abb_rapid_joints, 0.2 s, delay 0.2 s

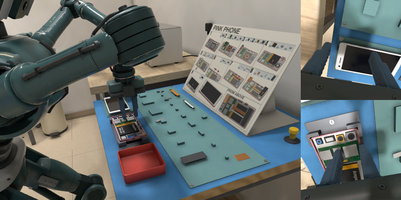R joints 112 26 -108 120 -76 75 -1, 342 -61 34, 0 -1 -100, 100 1 0, 29. L joints 133 40 -127 122 -65 70 66, 370 163 74, 0 0 -100, -1 -100 0, 66. Torso joints 264. Base. Camera 222 -735 376, 26 88 -40, 95 -31 -9
T_ROB_R: MoveAbsJ [112.4,25.9,-107.5,120.2,-76.0,74.7,-1.1], vmax, fine, tool0;
T_ROB_R: g_MoveTo 28.7;
T_ROB_L: MoveAbsJ [133.4,39.9,-126.8,121.6,-64.8,69.8,66.0], vmax, fine, tool0;
T_ROB_L: g_MoveTo 66.1;
Set_torso [264.5];
Set_base [0.0,0.0,0.0];

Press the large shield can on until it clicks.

T_ROB_R: MoveAbsJ [113.2,26.3,-106.6,120.2,-74.8,75.7,-1.5], vmax, fine, tool0;
Set_base [-0.2,0.0,0.0];
